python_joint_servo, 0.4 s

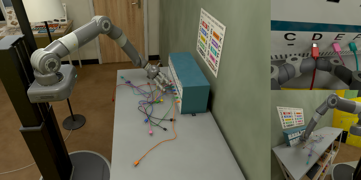R joints -44 70 -7 78 105 -48 47, 755 312 56, 77 -29 -57, -21 -96 20, 0, tips 0 -12 158, 30 104 172, 0 8 160, -30 105 171. Torso joints 890. Base. Camera 510 -1015 893, 0 83 -55, 100 -4 -5
arm.servo_j([-0.765, 1.218, -0.124, 1.353, 1.840, -0.830, 0.812])
arm.gripper.move(0.000)
arm.move_thumb(0.000, -0.012, 0.158)
arm.move_index(0.030, 0.104, 0.172)
arm.move_middle(0.000, 0.008, 0.160)
arm.move_ring(-0.030, 0.105, 0.171)
torso.move(0.890)
base.move(0.000, 0.000, 0.000)

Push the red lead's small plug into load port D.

arm.servo_j([-0.836, 1.221, -0.230, 1.447, 1.601, -0.777, 1.159])
arm.move_thumb(0.000, -0.005, 0.154)
arm.move_index(0.030, 0.096, 0.175)
arm.move_middle(0.000, -0.002, 0.154)
arm.move_ring(-0.030, 0.097, 0.175)
